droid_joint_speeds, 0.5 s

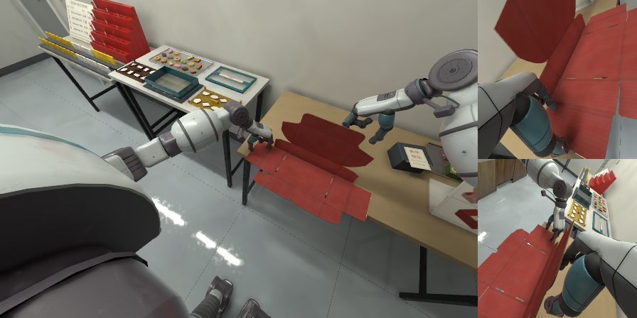R joints 71 32 -46 94 79 -90 -38, 696 -93 275, 1 -14 -99, 7 99 -14, 40, tips 21 16 153, 21 98 155, 8 54 93. L joints 36 42 -30 96 60 -60 -24, 667 243 23, 1 0 -100, -68 73 0, 39, tips 21 -17 153, 21 -99 155, 8 -54 93. Torso joints 533. Base. Camera 131 37 720, 49 30 -82, 52 -85 0

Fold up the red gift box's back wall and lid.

[-0.23, -0.02, -0.10, 0.15, -0.14, 0.16, -0.03, 0.67, 0.000, 0.000, 0.000, 0.000, 0.003, -0.002, 0.000, 0.000, 0.000, 0.00, 0.00, 0.00, 0.00, 0.00, 0.00, 0.00, 0.66, 0.000, 0.000, 0.000, 0.000, 0.000, 0.000, 0.000, 0.000, 0.000, 0.000, 0.000, 0.000, 0.000]
